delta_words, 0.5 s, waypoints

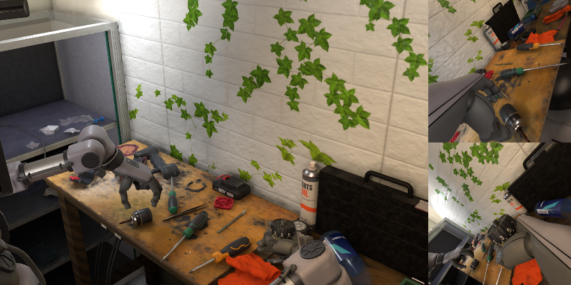R 78 609 799, -84 15 52, 54 15 83, 0, tips 28 64 100, 26 108 122, 5 49 116, -11 54 122, -40 102 103. L -225 692 1086, -1 100 2, -97 -1 -22, 56, tips 15 -11 124, 24 -82 125, 5 -82 125, -11 -40 66, -27 -37 59. Base. Camera 1462, -1 43 90, 100 3 0

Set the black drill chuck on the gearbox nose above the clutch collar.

R right 1 up 1 tipaway 0t500520473i500500500m500494498r500500500l500499501 L right 2 up 1 away 2 tipnear 1 cw 51 close 1t499500500i500500500r500500500l500500500
